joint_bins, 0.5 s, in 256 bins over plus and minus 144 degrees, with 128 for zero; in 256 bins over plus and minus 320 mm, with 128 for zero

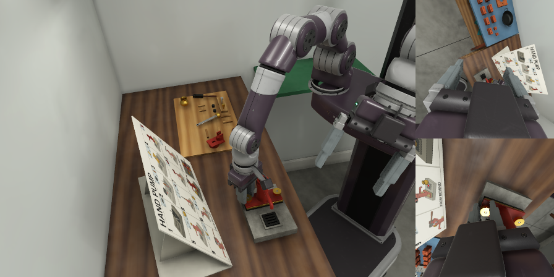R joints -7 37 30 78 0 34 91, 495 -137 64, 0 0 -100, -100 -9 0, 23. L joints -6 11 -6 104 0 41 36, 518 142 402, 51 -5 -86, 42 -86 30, 94. Torso joints 693. Base. Camera 909 292 815, -43 -62 -66, -78 63 -8

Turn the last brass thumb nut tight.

128 128 128 128 128 128 129 104 128 128 128 128 128 128 128 255 128 128 128 128
